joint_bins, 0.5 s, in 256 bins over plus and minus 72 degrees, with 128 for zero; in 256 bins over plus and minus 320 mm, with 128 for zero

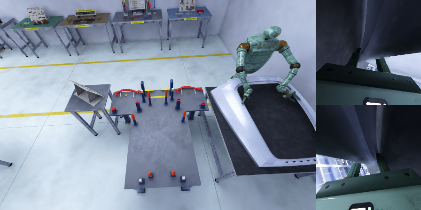R joints 76 21 -124 60 32 -87 -102, 664 -336 171, 78 -59 -23, -7 28 -96, 44. L joints 76 21 -123 62 35 -93 -99, 650 326 168, 76 61 -23, 6 29 95, 44. Torso joints 370. Base. Camera 1587 -1348 1481, -60 -1 -80, 5 100 -4

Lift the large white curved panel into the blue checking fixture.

128 128 128 128 127 128 129 0 128 128 128 128 128 128 128 0 128 128 128 128
